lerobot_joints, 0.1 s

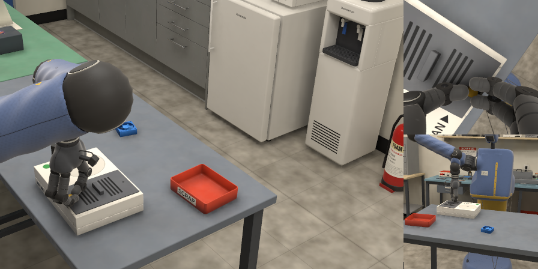R joints 127 44 -123 136 -68 14 -29, 548 -217 68, 0 0 -100, -90 -44 0, 1, tips 0 -15 158, 15 7 158, -15 10 159. Torso joints 628. Camera 14 -1387 1020, 55 66 -51, 79 -62 5
{"j1.pos": 126.8, "j2.pos": 43.8, "j3.pos": -122.6, "j4.pos": 135.6, "j5.pos": -68.0, "j6.pos": 14.0, "j7.pos": -29.0, "grip.pos": 0, "thumb_x.pos": 0.0, "thumb_y.pos": -14.6, "thumb_z.pos": 158.1, "index_x.pos": 15.2, "index_y.pos": 6.8, "index_z.pos": 157.7, "middle_x.pos": -15.2, "middle_y.pos": 10.5, "middle_z.pos": 159.4, "t1.pos": 628.2}

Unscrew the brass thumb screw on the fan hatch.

{"j1.pos": 127.2, "j2.pos": 43.6, "j3.pos": -123.0, "j4.pos": 135.9, "j5.pos": -67.6, "j6.pos": 14.1, "j7.pos": -53.6, "grip.pos": 0, "thumb_x.pos": 0.0, "thumb_y.pos": -1.6, "thumb_z.pos": 150.2, "index_x.pos": 15.2, "index_y.pos": 0.0, "index_z.pos": 153.6, "middle_x.pos": -15.2, "middle_y.pos": 0.2, "middle_z.pos": 153.6, "t1.pos": 629.1}
